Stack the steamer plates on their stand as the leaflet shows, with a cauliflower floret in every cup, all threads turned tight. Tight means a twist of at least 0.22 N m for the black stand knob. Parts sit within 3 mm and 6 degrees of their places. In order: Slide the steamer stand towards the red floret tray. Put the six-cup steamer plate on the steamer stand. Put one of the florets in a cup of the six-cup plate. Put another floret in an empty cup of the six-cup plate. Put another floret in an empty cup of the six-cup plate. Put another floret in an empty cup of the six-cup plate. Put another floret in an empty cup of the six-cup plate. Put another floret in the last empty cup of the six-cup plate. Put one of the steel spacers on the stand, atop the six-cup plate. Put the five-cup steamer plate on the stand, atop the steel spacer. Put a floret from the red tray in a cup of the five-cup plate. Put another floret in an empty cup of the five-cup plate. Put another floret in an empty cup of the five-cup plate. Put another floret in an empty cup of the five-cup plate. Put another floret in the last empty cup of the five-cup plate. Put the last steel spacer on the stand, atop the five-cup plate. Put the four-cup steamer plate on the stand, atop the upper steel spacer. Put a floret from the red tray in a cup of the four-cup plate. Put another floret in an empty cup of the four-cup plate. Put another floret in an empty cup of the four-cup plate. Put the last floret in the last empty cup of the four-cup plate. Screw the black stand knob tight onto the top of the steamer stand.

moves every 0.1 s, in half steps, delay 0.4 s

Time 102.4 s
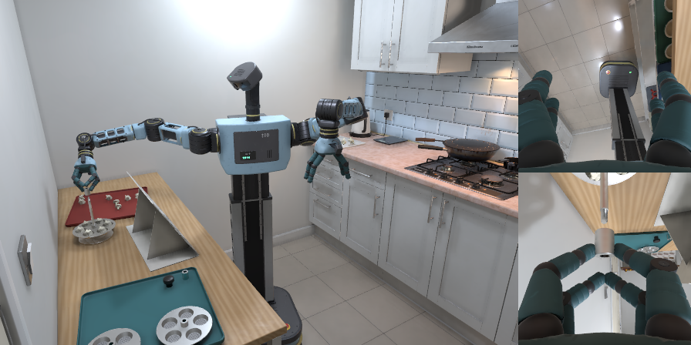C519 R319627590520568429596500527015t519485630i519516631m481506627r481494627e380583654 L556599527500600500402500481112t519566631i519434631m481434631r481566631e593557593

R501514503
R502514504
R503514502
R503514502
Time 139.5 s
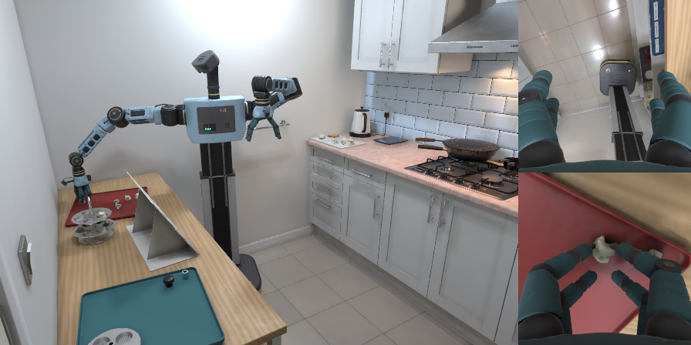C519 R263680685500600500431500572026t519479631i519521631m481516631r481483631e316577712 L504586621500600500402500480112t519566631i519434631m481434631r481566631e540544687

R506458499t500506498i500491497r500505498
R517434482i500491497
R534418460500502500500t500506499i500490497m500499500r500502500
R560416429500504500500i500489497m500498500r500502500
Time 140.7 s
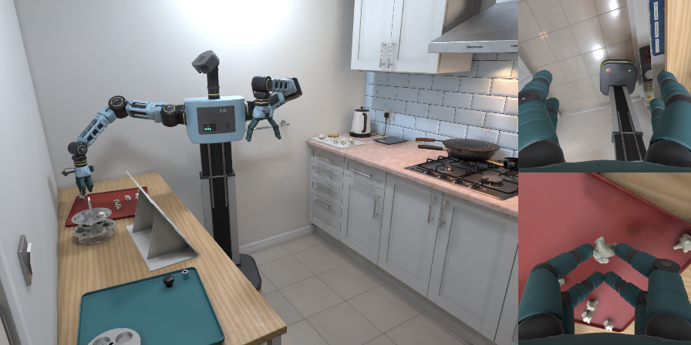C519 R279660664499600500433499575021t519481631i519519631m481506628r481492628e317564717 L504586620500600500402500480112t519566631i519434631m481434631r481566631e540544687

R610460369498508499500
R609466368500508500500
R607474370
R605482373500506500500
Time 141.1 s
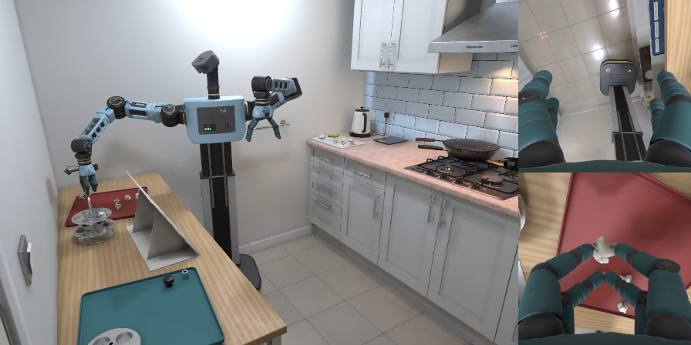C519 R295652644500600500436500577021t519481631i519519631m481506628r481492628e317564711 L504586621500600500402500480112t519566631i519434631m481434631r481566631e540544687

R601488380498506499500
R583494402498506499500
R564496427
R540498459
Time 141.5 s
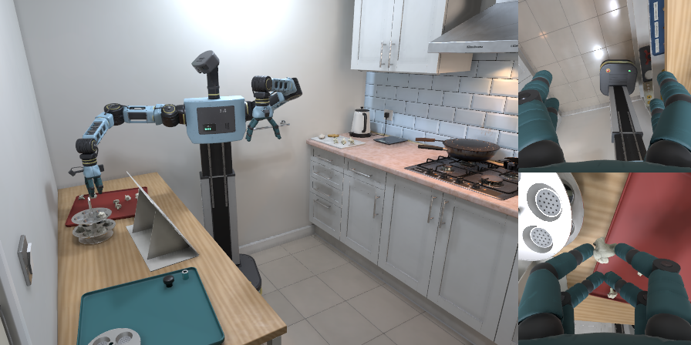C519 R312647623500600501439499579021t519481631i519519631m481506628r481492628e317571698 L504586621500600500402500480112t519566631i519434631m481434631r481566631e540544687

R521498480499502502500
hold
hold
R503498502497500501500
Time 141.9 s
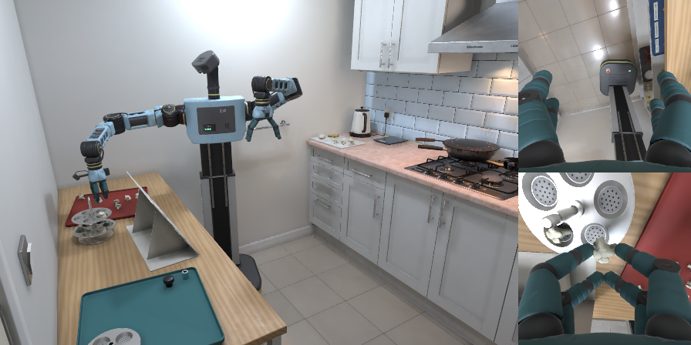C519 R324647607501600501442500581021t519481631i519519631m481506628r481492628e320580684 L504586620500600500402500480112t519566631i519434631m481434631r481566631e540544687

hold
R502498504
hold
R501502503
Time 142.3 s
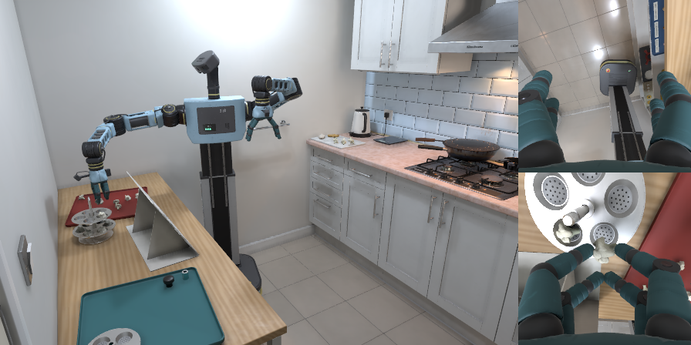C519 R326647606500600501442500582021t519481631i519519631m481506628r481492628e322582681 L504586621500600500402500480112t519566631i519434631m481434631r481566631e540544687

R499520502500498500500
R499542502
R499558502500496500500
R501560503500498500500t500504499i500491497
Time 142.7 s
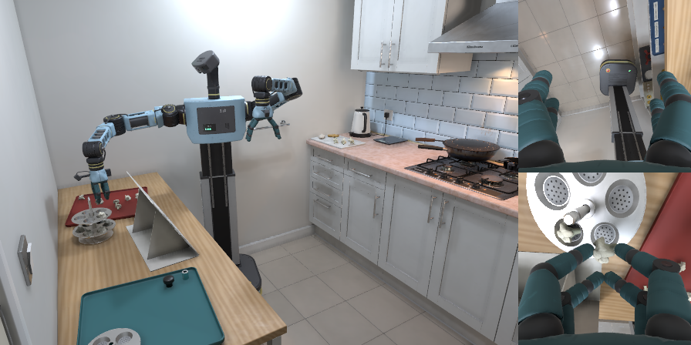C519 R326647605500600500442500581021t519481631i519519631m481506628r481492628e321581682 L504586621500600500402500480112t519566631i519434631m481434631r481566631e540544687

R501544503t500501500i500497499m500500499r500501500
Rt500499500i500501500m500501500r500499500
Rt500497500i500503500m500503500r500497500
Rt500495500i500505500m500505501r500494500
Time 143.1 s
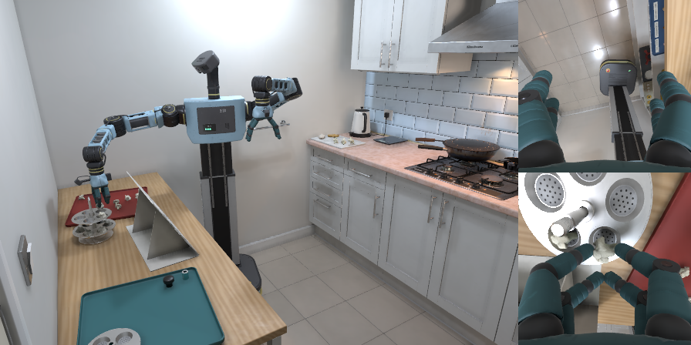C519 R325653605500600500441500581021t519481631i519519631m481506628r481492628e322583681 L504586621500600500402500480112t519566631i519434631m481434631r481566631e540544687

Rt500493500i500507500m500514502r500487502
Rt500497500i500504500m500514502r500487502
Rm500512502
R502496504m500507501r500494501
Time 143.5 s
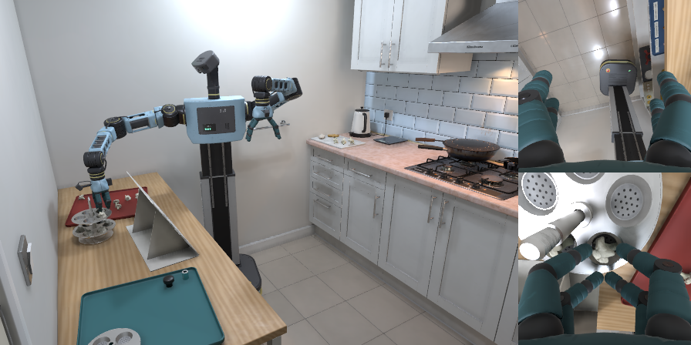C519 R325657605500600500441500581026t519478631i519521631m481508628r481490628e323584680 L504586621500600500402500480112t519566631i519434631m481434631r481566631e540544687

R502478504t500501500m500504501
R501460506r500498501
R500446522500508500500
R499448545500518500500m500501500
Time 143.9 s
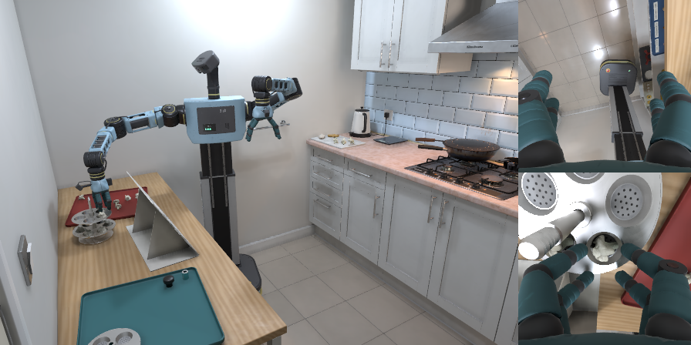C519 R325657605500600500441500581035t519474631i519526631m481522630r481478630e323584680 L504586621500600500402500480112t519566631i519434631m481434631r481566631e540544687

R495464586500536500500
R494486624500552500500
R492514651501564498500e474424613
R493534664501570498500e485426615
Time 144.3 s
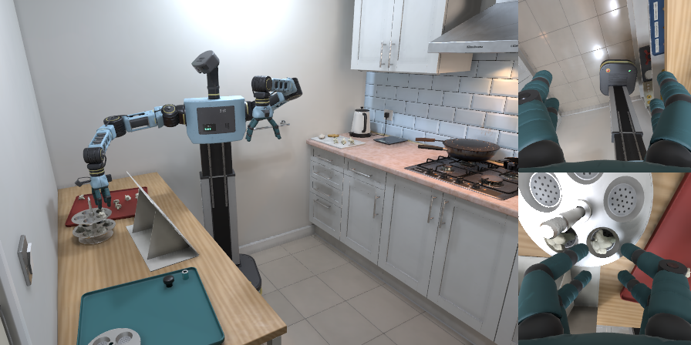C519 R325652607500600500442500582034t519475631i519526631m481524631r481475631e322583681 L504586620500600500402500480112t519566631i519434631m481434631r481566631e540544687

R494554665502572497500
R494568662502570497500
R493576652502566497500
R493576638501560498500
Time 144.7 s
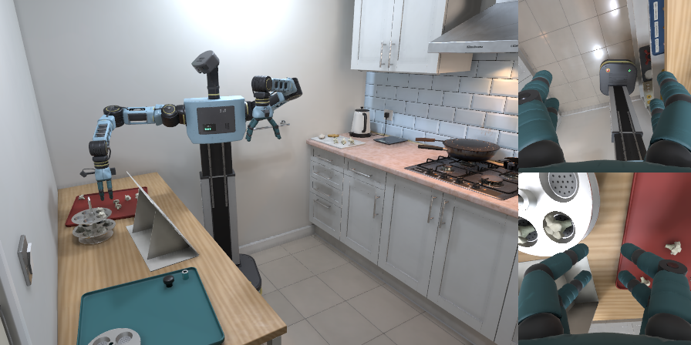C519 R324650624499600499465501594034t519475631i519526631m481525631r481475631e317573695 L504586621500600500402500480112t519566631i519434631m481434631r481566631e540544687

R496566613501548498500
R498550585501536498500
R499528552501522498500
R501514527
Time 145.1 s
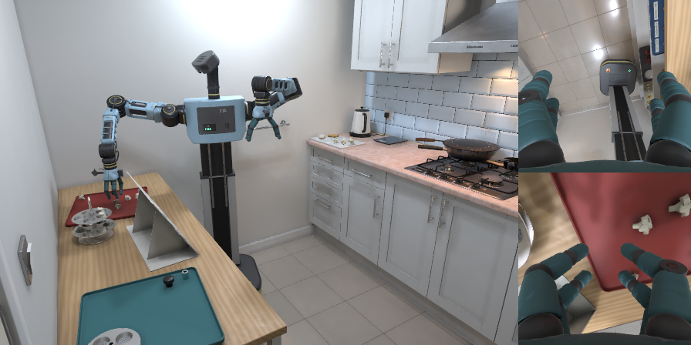C519 R323661648500600499501501600034t519475631i519526631m481525631r481475631e317563710 L504586621500600500402500480112t519566631i519434631m481434631r481566631e540544687

R502504511502504501500
hold
hold
R501498503
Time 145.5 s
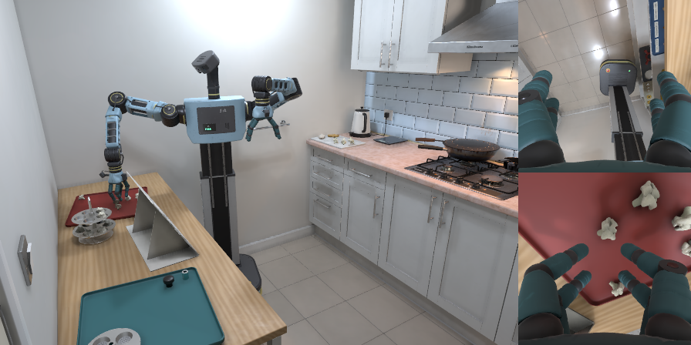C519 R322669661501600499521500598034t519475631i519526631m481525631r481475631e318559714 L504586621500600500402500480112t519566631i519434631m481434631r481566631e540544687

R501502503e498508503
R501520503500502500500
R501544503
R501560503
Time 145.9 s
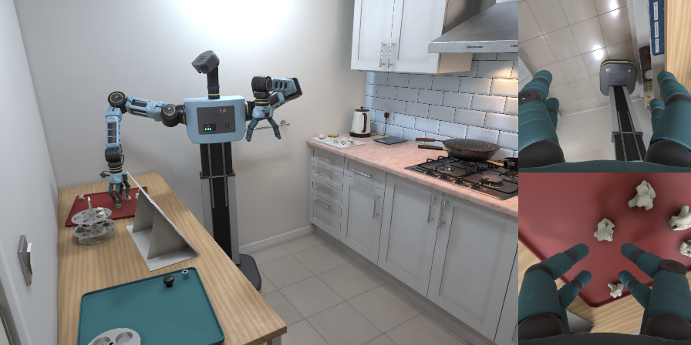C519 R322669661500600500521500598034t519475631i519526631m481525631r481475631e318559714 L504586620500600500402500480112t519566631i519434631m481434631r481566631e540544687

R501564503t500506500i500493500m500494500r500506500
R501546503t500511500i500489500m500489500
Rt500508500i500494500r500506500
Rt500505500i500494500m500495500r500506500
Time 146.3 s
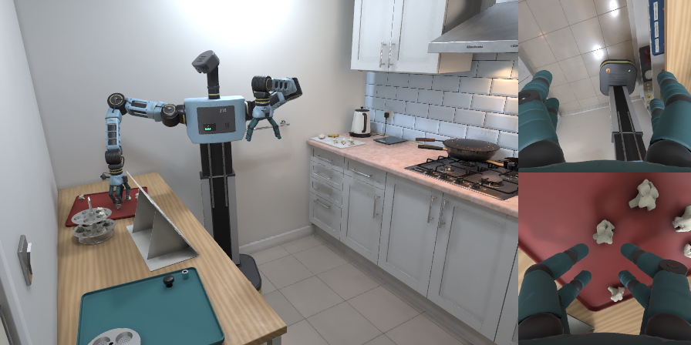C519 R322673662500600500522500598034t519475631i519526631m481525631r481475631e317560713 L504586621500600500402500480112t519566631i519434631m481434631r481566631e540544687

Rt500501499i500497499r500502499
Rt500504498i500492497m500496498r500505498
Rt500508497i500488495m500491496r500509496
Ri500489496r500508497
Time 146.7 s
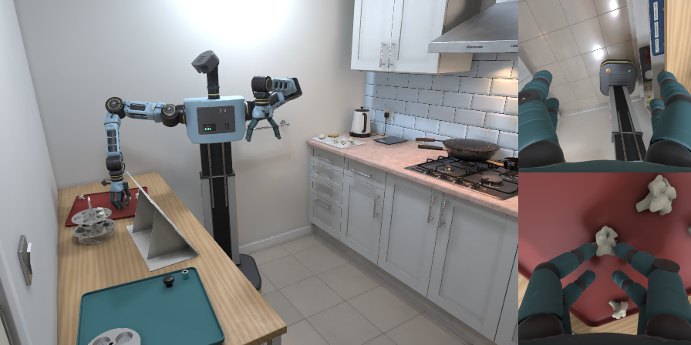C519 R322680661500600500522499598020t519483631i519519632m481516631r481481631e317565708 L504586620500600500402500480112t519566631i519434631m481434631r481566631e540544687

R502496501
R501478503t500507498m500498499
R500452500500506500500
R495422482500526500500
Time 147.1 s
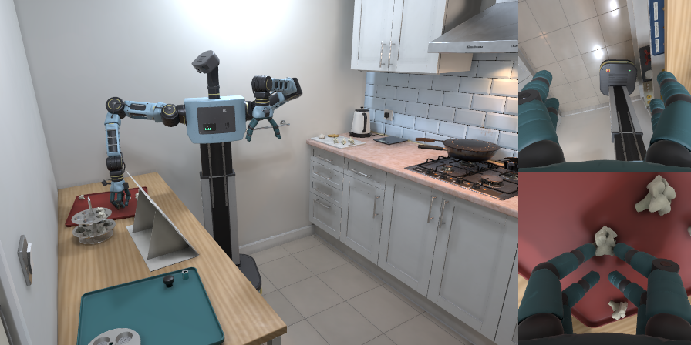C519 R322680662500600500522500598018t519483631i519518631m481512630r481486630e317565708 L504586621500600500402500480112t519566631i519434631m481434631r481566631e540544687

R491400463500550500500
R486396442500576500500
R481400429500594500500e500500510
R476410421500606500500
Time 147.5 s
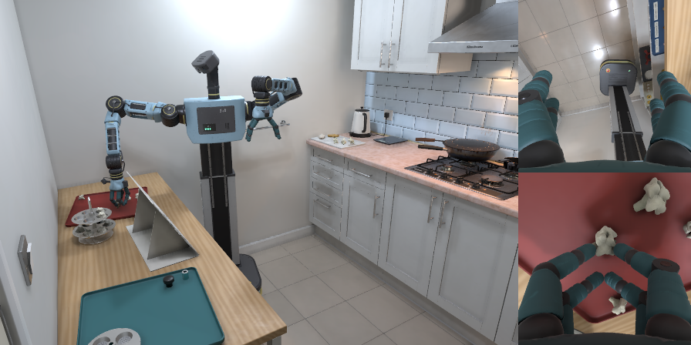C519 R322676661500600500524500597018t519483631i519518631m481507627r481491628e317563710 L504586620500600500402500480112t519566631i519434631m481434631r481566631e540544687

R475416416498610499500
R475424416498612499500
R477434417500612500500
R477444417500610500500
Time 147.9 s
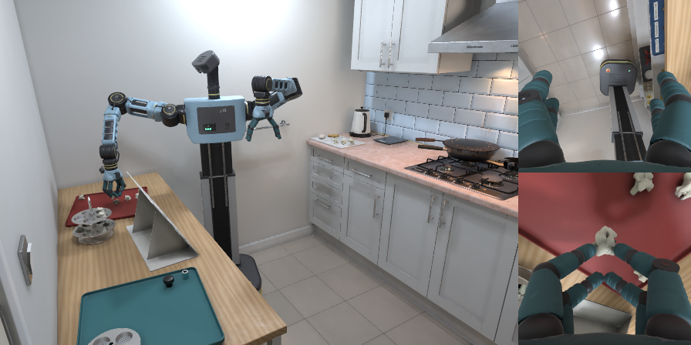C519 R319661653500600500559500581018t519483631i519518631m481507627r481491628e318560714 L504586621500600500402500480112t519566631i519434631m481434631r481566631e540544687

R478454418500610500500
R478466415500610500500
R477474417499610502500
R477482417499612502500
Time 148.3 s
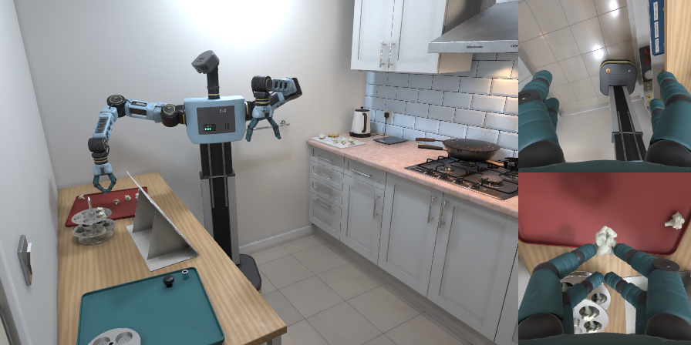C519 R315650639500600500594500534018t519483631i519518631m481507627r481491628e317562710 L504586621500600500402500480112t519566631i519434631m481434631r481566631e540544687

R477490417499612502500
R477496417499612502500
R477504417499610502500
R477508417499610502500
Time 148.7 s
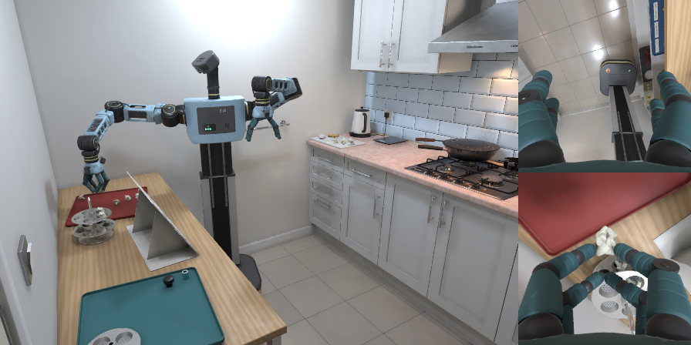C519 R311645626501600501597500476018t519483631i519518631m481507627r481491628e317568701 L504586620500600500402500480112t519566631i519434631m481434631r481566631e540544687

R477512419499608502500
R481512429499598502500e544540414
R486512442499580502500e543528425
R491506463499554504500
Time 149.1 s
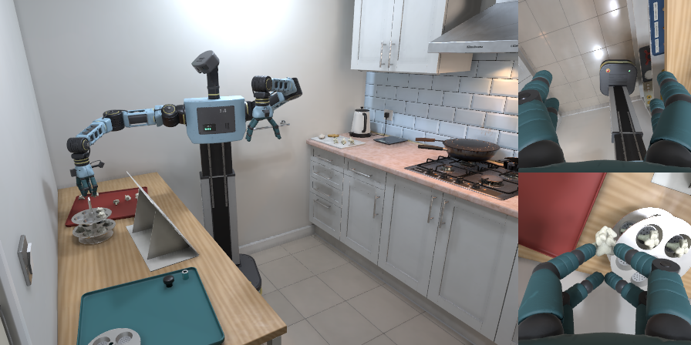C519 R307644613501600501567500425018t519483631i519517631m481507627r481491628e319577689 L504586621500600500402500480112t519566631i519434631m481434631r481566631e540544687

hold
hold
hold
hold
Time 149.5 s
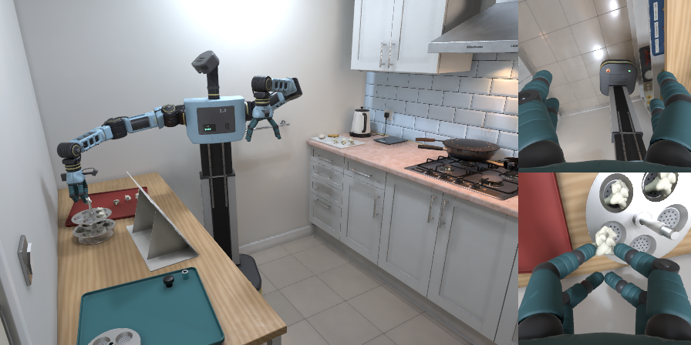C519 R304646601502600501522500402018t519483631i519517631m481507627r481491628e325584676 L504586620500600500402500480112t519566631i519434631m481434631r481566631e540544687

hold
R502520501497496501500
R502542501498494499500
R502560504
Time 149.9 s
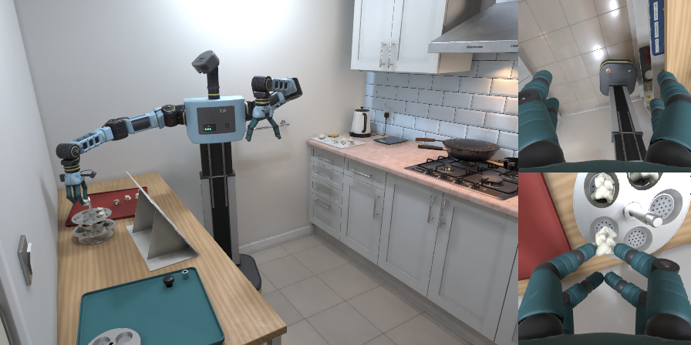C519 R303647600500600501513501401018t519483631i519517631m481507627r481491628e327585672 L504586621500600500402500480112t519566631i519434631m481434631r481566631e540544687

R502562504t500505498i500492497
R502544504t500502499i500497499
R502524504t500499500i500501500m500501500r500499500
Rt500497500i500503500m500503500r500497500
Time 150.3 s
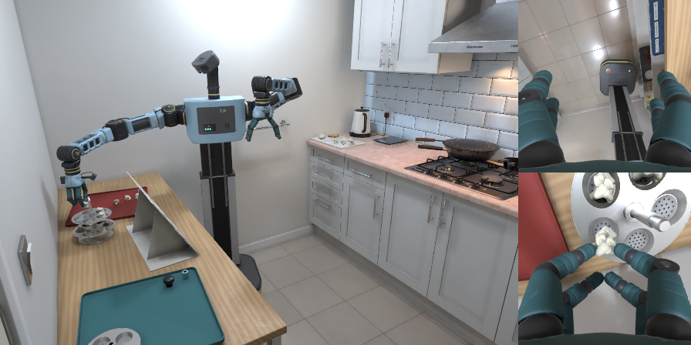C519 R303650599500600500515500401018t519483631i519517631m481507627r481491628e327586672 L504586621500600500402500480112t519566631i519434631m481434631r481566631e540544687

Rt500495500i500505500m500506500r500494500
Rt500494500i500505500m500511502r500490502
Rt500497500i500503500m500511503r500490502
Ri500501500m500509503r500492502
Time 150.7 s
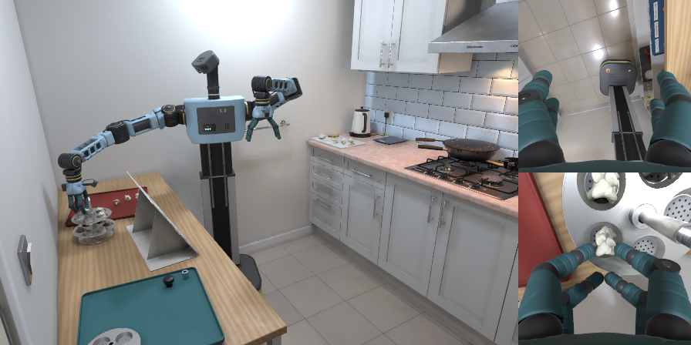C519 R303657600501600500516500401020t519482631i519519631m481507627r481491628e329589671 L504586620500600500402500480112t519566631i519434631m481434631r481566631e540544687

R502494501m500506502r500495502
R502476501m500504501r500497501
R503458507500498500500r500498501
R505446525500494500500
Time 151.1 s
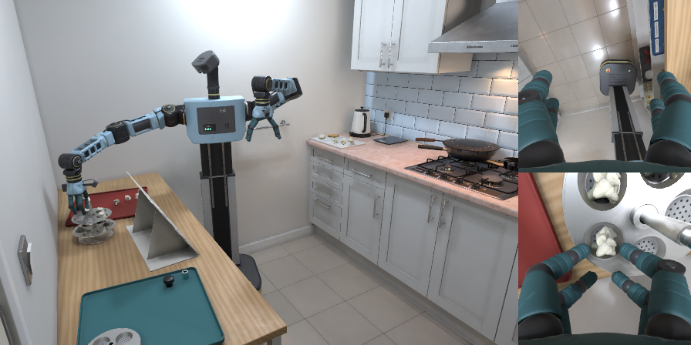C519 R303658600501600500516500401030t519477631i519523631m481518629r481482629e329589671 L504586621500600500402500480112t519566631i519434631m481434631r481566631e540544687

R507446551499486502500t500498500i500502500m500503500r500497500
R512460593499472502500r500497500
R518478630500460500500
R524496661501450498500
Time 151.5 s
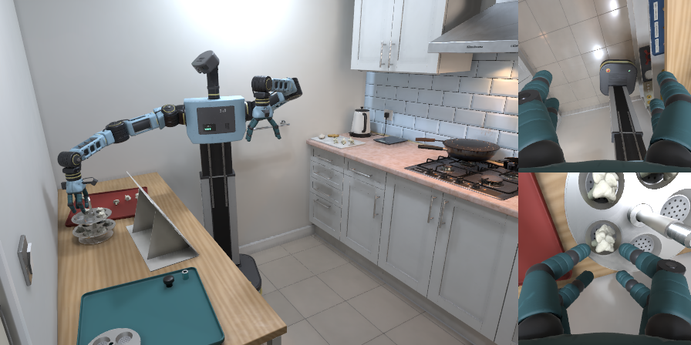C519 R303654600501600500516500401030t519477631i519523631m481522631r481478631e328588671 L504586620500600500402500480112t519566631i519434631m481434631r481566631e540544687

R529510674502448497500
R530522680504446498500e490398626
R530530680504446498500e504410616
R530540677502446497500e513424605
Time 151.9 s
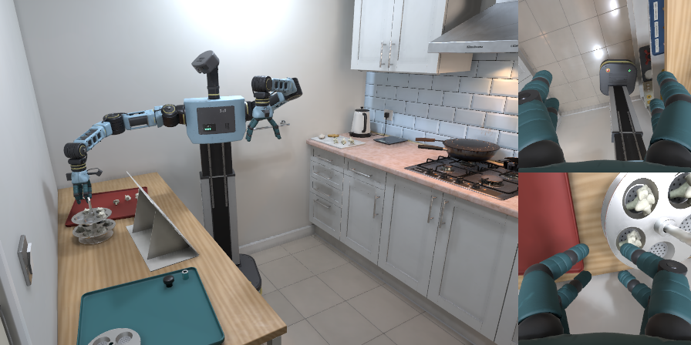C519 R304649613499600499531499405034t519475631i519525631m481525631r481475631e320580685 L504586620500600500402500480112t519566631i519434631m481434631r481566631e540544687

R528546676502446497500e520434596
R528554673502448497500
R527558670502448497500
R527560663502450497500
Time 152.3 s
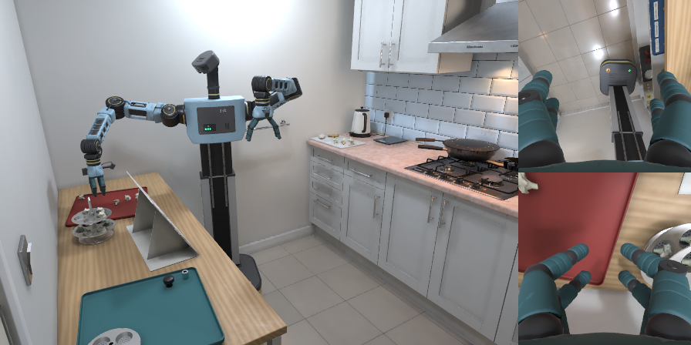C519 R308651636498600499554500416034t519475631i519525631m481525631r481475631e317564705 L504586621500600500402500480112t519566631i519434631m481434631r481566631e540544687

R525558652501454498500e521470543
R521548626501462498500e516480530
R517536593501472498500e510490521
R510520557
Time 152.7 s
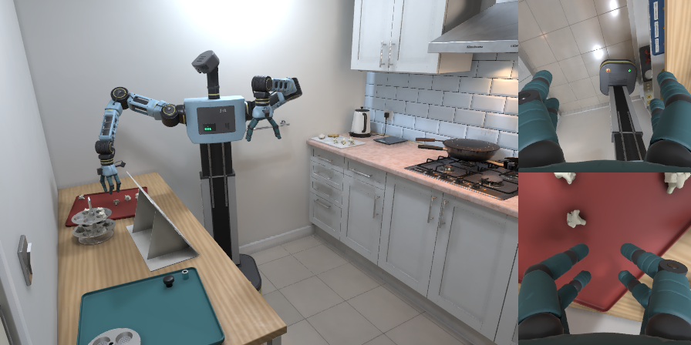C519 R312661665499600499577500437034t519475631i519525631m481525631r481475631e320554720 L504586621500600500402500480112t519566631i519434631m481434631r481566631e540544687

hold
hold
hold
hold
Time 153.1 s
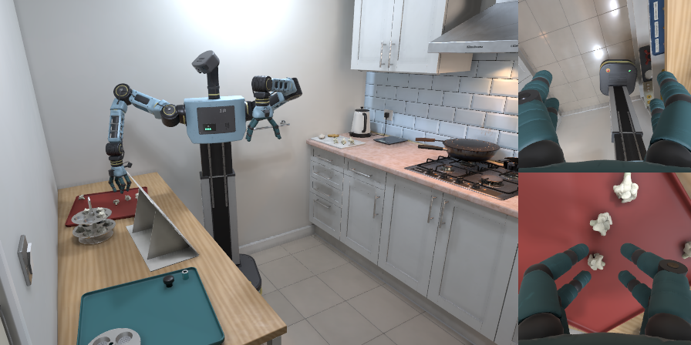C519 R315668684500600499589500454034t519475631i519525631m481525631r481475631e323549725 L504586621500600500402500480112t519566631i519434631m481434631r481566631e540544687

R501522503500508500500
R501544503499514502500
R501562503499514502500
R501564503t500505500i500494500m500495500r500505500
R502548504t500502500i500498499m500499500r500502500
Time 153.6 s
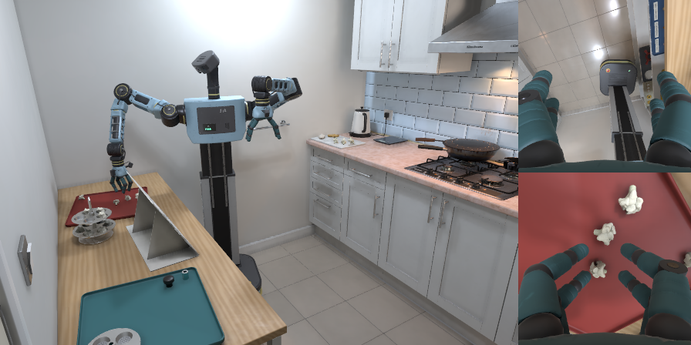C519 R316669686501600500589499455034t519475631i519525631m481525631r481475631e323549726 L504586621500600500402500480112t519566631i519434631m481434631r481566631e540544687

R502526504500502500500t500504499i500492498m500493499r500507499
Rt500504500i500495500m500496500r500504500
Rr500504500
R502500501t500498501i500502501m500497501r500503501
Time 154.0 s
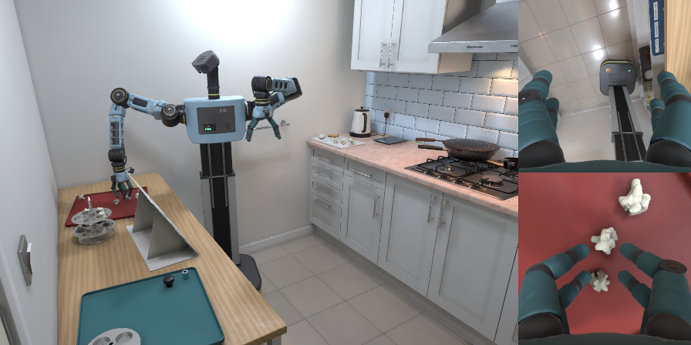C519 R315678686500600500586500449030t519477631i519523631m481523631r481477631e320554721 L504586620500600500402500480112t519566631i519434631m481434631r481566631e540544687

Rm500496500r500504500
Rm500496500r500504500
Rt500503499i500495499m500498499r500502499
Rt500507498i500490497m500494498r500506498
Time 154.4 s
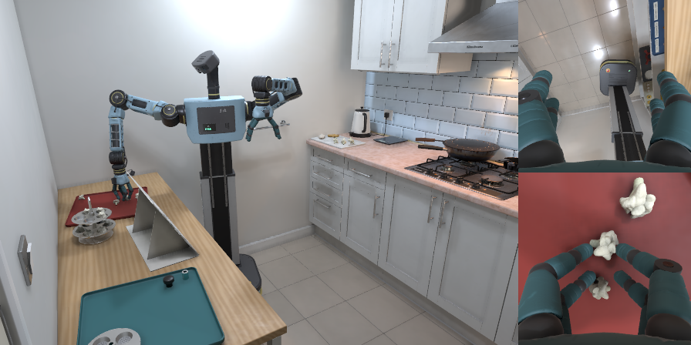C519 R316680686500600500586500449024t519480631i519520631m481519631r481481631e319556719 L504586621500600500402500480112t519566631i519434631m481434631r481566631e540544687

Rt500505500i500495500m500499500r500501500
Rt500501500i500497499m500499500r500502500
Rt500504499i500492498m500495499r500505499
Rt500506497i500490496m500493497r500507497
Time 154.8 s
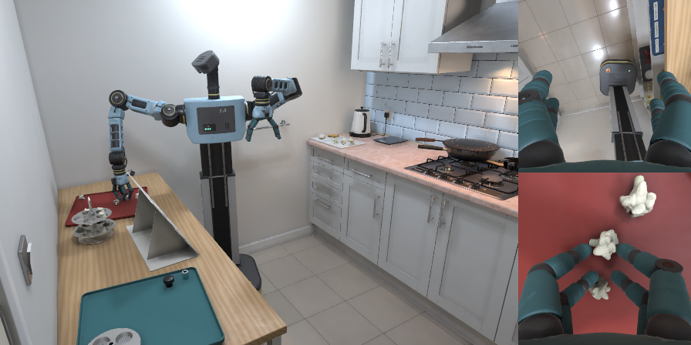C519 R315681686500600500586500449025t519479631i519520631m481515630r481485630e319556719 L504586620500600500402500480112t519566631i519434631m481434631r481566631e540544687

R501494503t500507497i500489496m500492497r500508497
R501476503t500507498
R498454499500502500500
R490428479500504500500m500498500r500502500e519468537
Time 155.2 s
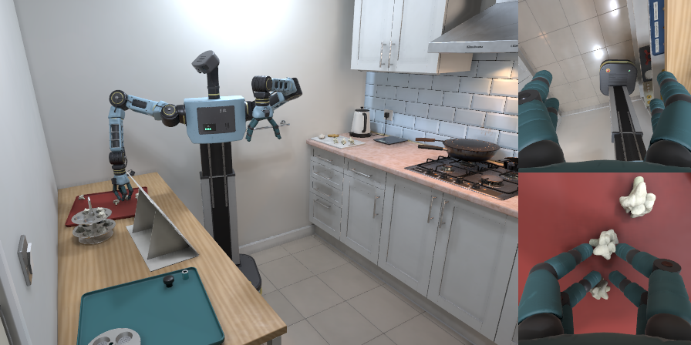C519 R316681686500600500586500449023t519480631i519519631m481512630r481489630e319556719 L504586621500600500402500480112t519566631i519434631m481434631r481566631e540544687

R475410454500508500500e519472537
R456406419500514500500e509490523
R440410392500518500500e497508498
R430416371500522500500e485526473
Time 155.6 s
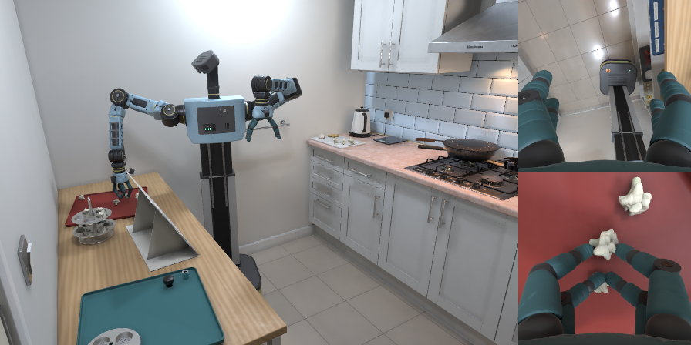C519 R315677686500600500586500448022t519480631i519518631m481507628r481493628e320554720 L504586620500600500402500480112t519566631i519434631m481434631r481566631e540544687

R427420361500522500500e478536454
R427422359498524499500e475544440
R427422359498524499500
R427420359497524501500
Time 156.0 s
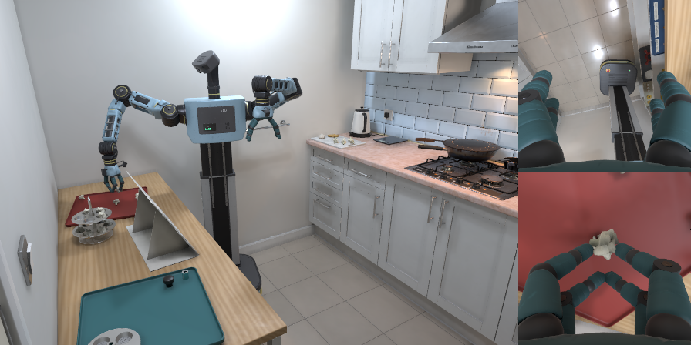C519 R308663674500600500582500443022t519480631i519518631m481507628r481493629e322551724 L504586621500600500402500480112t519566631i519434631m481434631r481566631e540544687

R427422359499524502500
R429424362499522502500
R433430370499522502500
R445444395497518501500
